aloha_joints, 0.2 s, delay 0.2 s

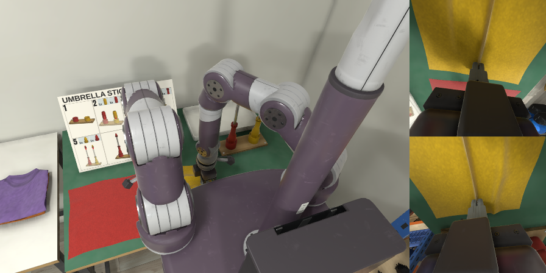R joints -35 49 29 102 -1 -1 -54, 319 -8 773, 0 0 -100, 100 -2 0, 2. L joints -2 21 75 80 1 4 -91, 325 182 773, 0 0 -100, -100 2 0, 2. Torso joints 744. Base. Camera -224 231 1680, 63 -26 -74, -33 -94 5
[-0.027, 0.370, 1.302, 1.401, 0.013, 0.071, -1.580, 0.02, -0.609, 0.864, 0.506, 1.783, -0.010, -0.012, -0.935, 0.02, 0.744, 0.000, 0.000, 0.000]

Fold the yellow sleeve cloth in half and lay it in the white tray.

[-0.025, 0.264, 1.260, 1.480, 0.009, 0.141, -1.576, 0.01, -0.593, 0.770, 0.478, 1.836, 0.004, 0.057, -0.964, 0.01, 0.744, 0.000, 0.000, 0.000]
